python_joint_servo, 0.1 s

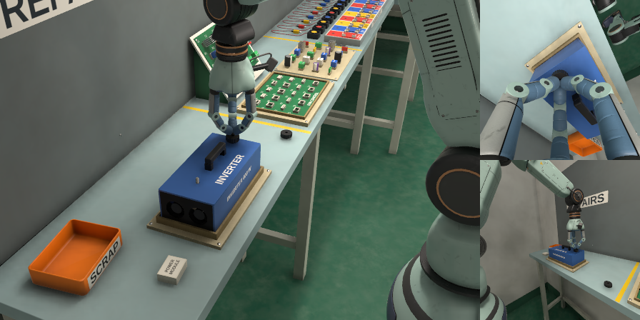R joints 16 7 107 4 55 -132, 406 -112 116, -1 0 -100, -41 91 0, 2, tips 0 -9 146, 8 5 145, -7 4 145. Torso joints 148. Base. Camera 48 700 613, 33 -77 -54, -92 -39 0
arm.servo_j([0.273, 0.130, 1.867, 0.064, 0.958, -2.296])
arm.gripper.move(0.002)
arm.move_thumb(0.000, -0.009, 0.146)
arm.move_index(0.008, 0.005, 0.145)
arm.move_middle(-0.007, 0.004, 0.145)
torso.move(0.148)
base.move(0.000, 0.000, 0.000)

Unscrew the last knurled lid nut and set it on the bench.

arm.servo_j([0.274, 0.130, 1.867, 0.068, 0.957, -1.793])
arm.gripper.move(0.000)
arm.move_thumb(0.000, -0.011, 0.147)
arm.move_index(0.010, 0.006, 0.146)
arm.move_middle(-0.008, 0.005, 0.146)
